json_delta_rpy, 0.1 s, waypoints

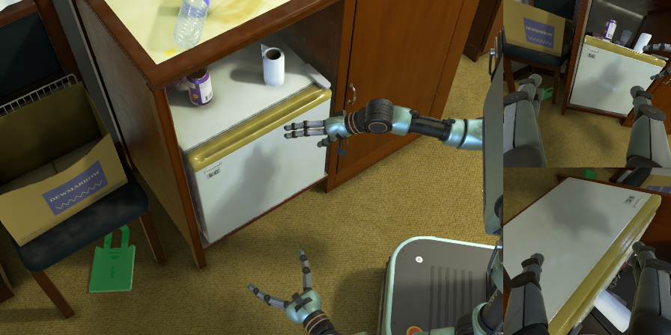R 522 -266 585, 79 -4 -61, 58 37 73, 126, tips 0 -75 146, 12 74 147, -12 74 147. L 530 137 546, 69 -72 -7, -69 -69 22, 126, tips 0 75 145, 12 -74 147, -12 -74 147. Camera 397 785 1937, 15 -56 -82, -98 -20 -5

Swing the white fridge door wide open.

{"right": {"position": {"x": 5.4, "y": 2.3, "z": 10.0}, "rotation": {"roll": -5.2, "pitch": 1.3, "yaw": 3.4}, "thumb": {"thumb_x": 0.0, "thumb_y": 0.1, "thumb_z": 0.0}, "index": {"index_x": 0.0, "index_y": -0.1, "index_z": 0.0}, "middle": {"middle_x": 0.0, "middle_y": -0.1, "middle_z": 0.0}}, "left": {"position": {"x": -0.6, "y": 0.0, "z": 0.1}, "rotation": {"roll": 0.0, "pitch": -0.1, "yaw": 0.0}}}
